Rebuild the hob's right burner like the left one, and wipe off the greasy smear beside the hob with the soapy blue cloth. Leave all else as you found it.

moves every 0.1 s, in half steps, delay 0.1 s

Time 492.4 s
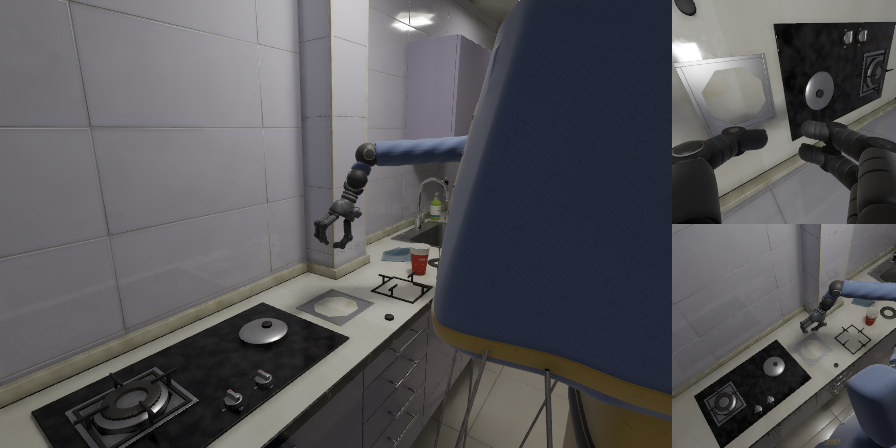C514 R495599563461588473431453445037t500469659i515529660m485529660e637511584

R481552460500496491500e451520508
R482548462502496490500e452516507
R484546461505496491500e448514507
R485544463505494491500e450512506
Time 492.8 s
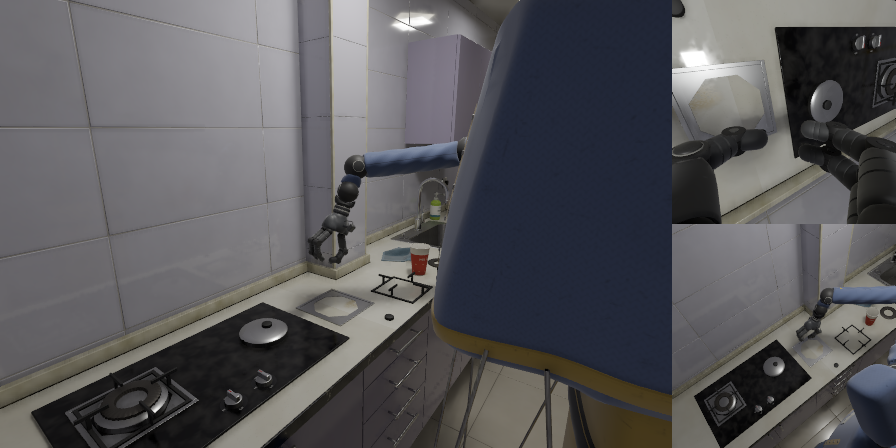C514 R492610556467590472430457443037t500469659i515529660m485529660e626515585

R486540467505494491500e447510505
R488538470505494491500e447502505
R489536472505494491500e449502504
R491532476505496491500e455500504
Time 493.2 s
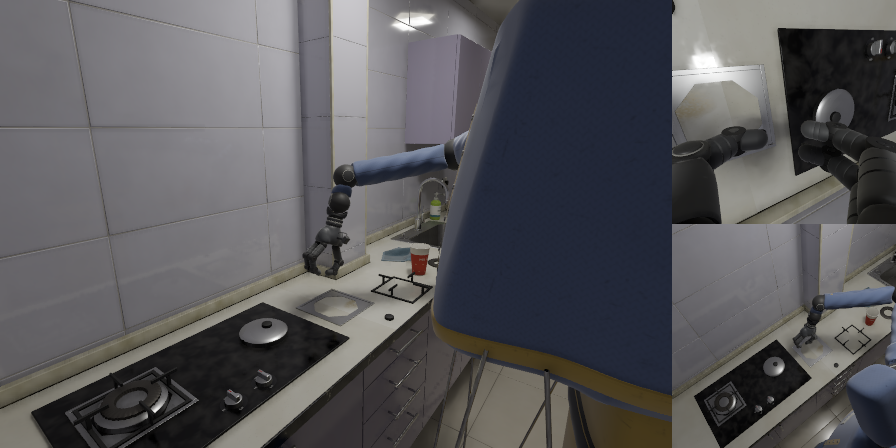C514 R488621548476593474430465438037t500469659i515529660m485529660e615517587

R493530477507494492500e453498503
R495528480507494492500e454498502
R494526483507494492500e454496502
R497522488509494491500e454490502
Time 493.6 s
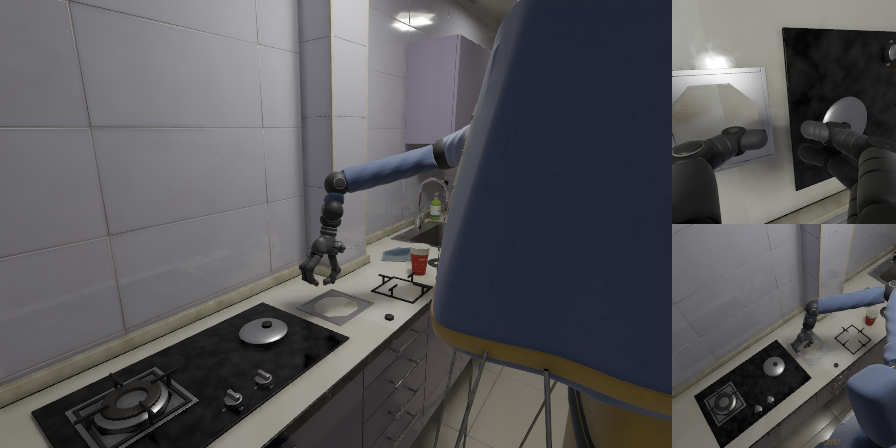C514 R487628544482596477430472434037t500469659i515529660m485529660e604517587

R498520490510494493500e461490501
R498518492508496494500e460492499
R498518492508496494500e460490499
R498514496508496494500e460486499
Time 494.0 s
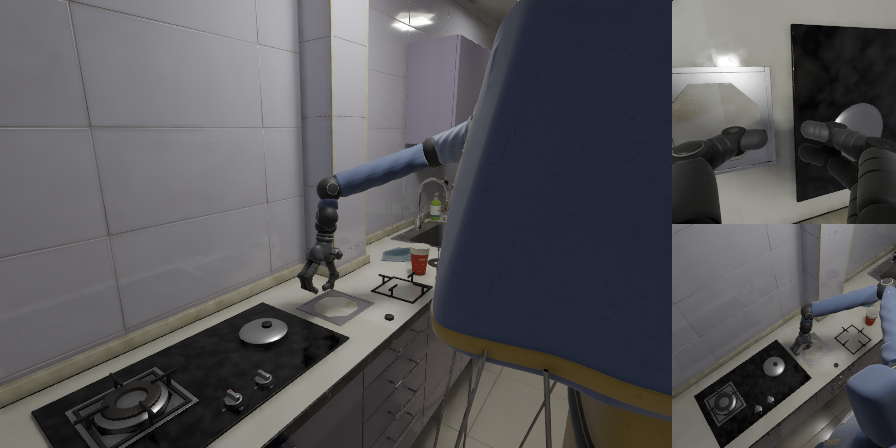C514 R486633543488598483432479430037t500469659i515529660m485529660e595515588

R499512498508496494500e462488498
R502510499508496494500e468492498
R502508499508496494500e471488499
R501508502509496496500e471486499
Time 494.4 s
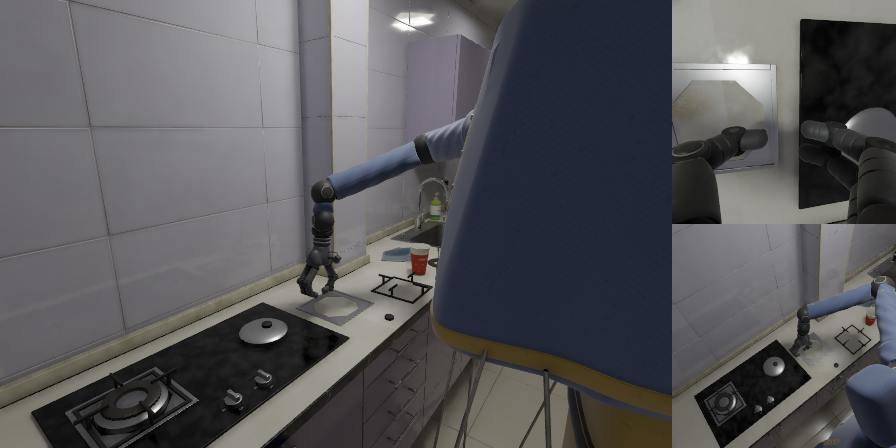C514 R486637543493599488433486427037t500469659i515529660m485529660e587512587

R502506504509496496500e475488499
R502504504507496497500
R500504504507496497500e477490498
R502504504507498497500
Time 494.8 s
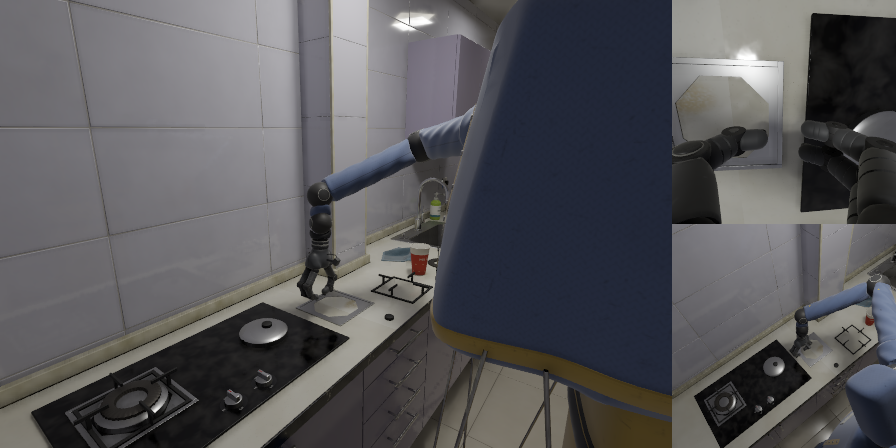C514 R486639545496600493435492424037t500469659i515529660m485529660e582509587

R502502504505498497500e481488498
R502500504505498497500e481488498
R502498504505498497500e486494498
R502500504e490498498
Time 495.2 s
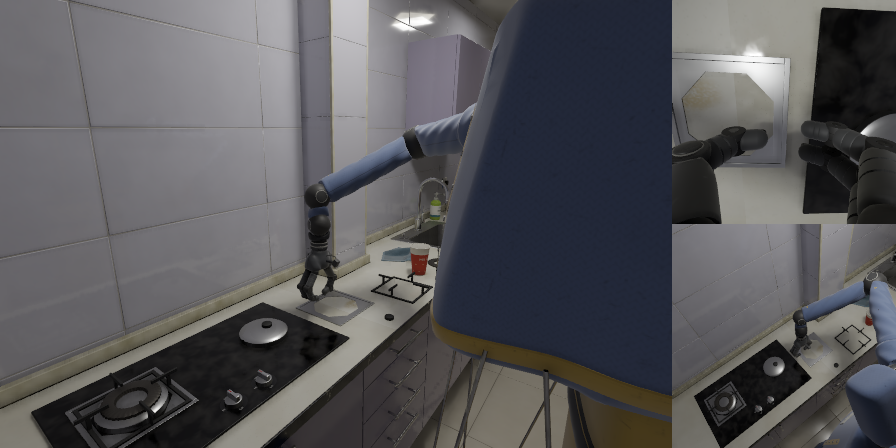C514 R487640546498600497436497423037t500469659i515529660m485529660e577506587

R502498504504500498500e490498498
R503498501504500498500e490498498
R502498499e493496499
R502498499502498499500e497502499
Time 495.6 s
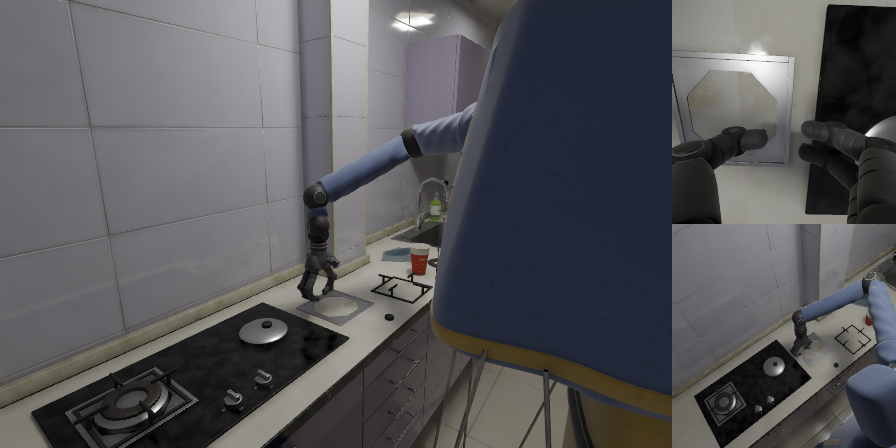C514 R487640547500600499436499423037t500469659i515529660m485529660e575505586

Re497504499
hold
hold
hold
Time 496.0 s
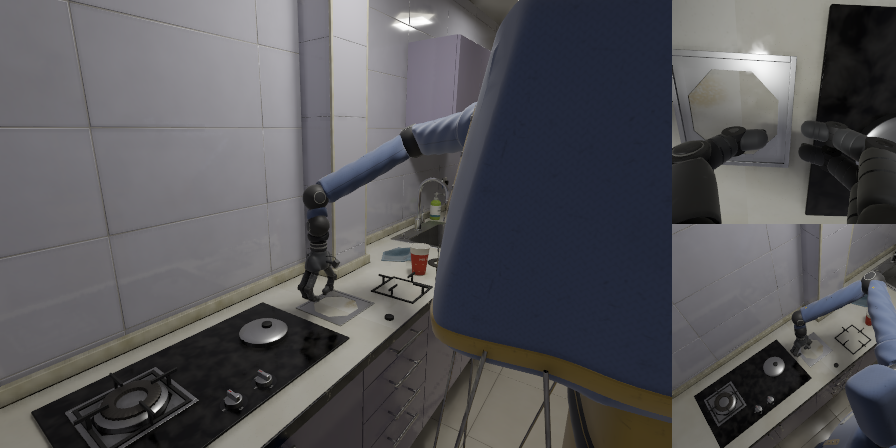C514 R487640548500600500437500422037t500469659i515529660m485529660e575505586

hold
R499524498
R499552498
R500566496
R499560498
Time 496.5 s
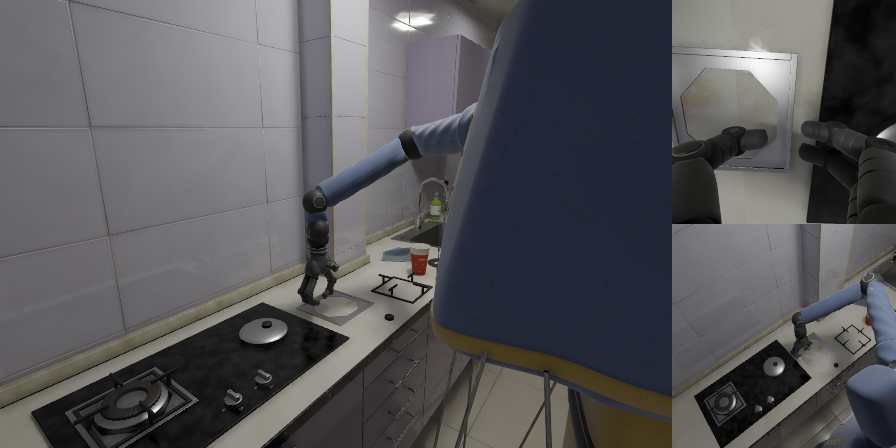C514 R487646548500600500437500422037t500469659i515529660m485529660e573508586

R501552497e486524493
R501540497
R501520497
hold
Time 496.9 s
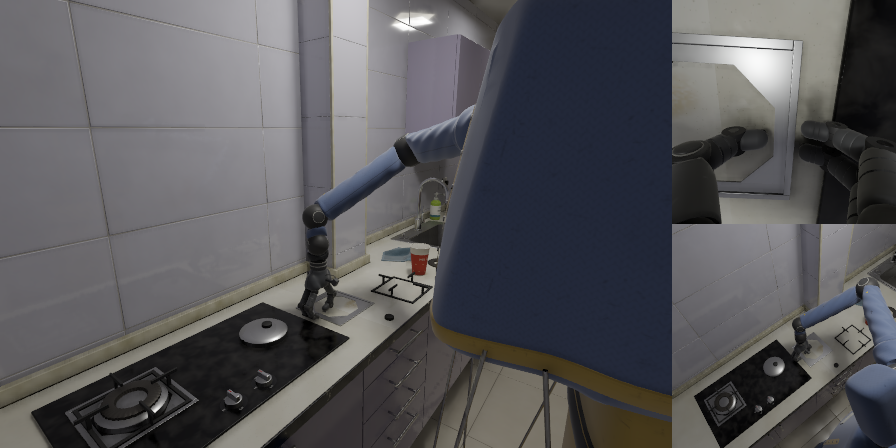C514 R487657548500600500437500422037t500469659i515529660m485529660e570513584

hold
Rt500504500i500496500m500496500
Rt500505500i500495500m500495500
hold
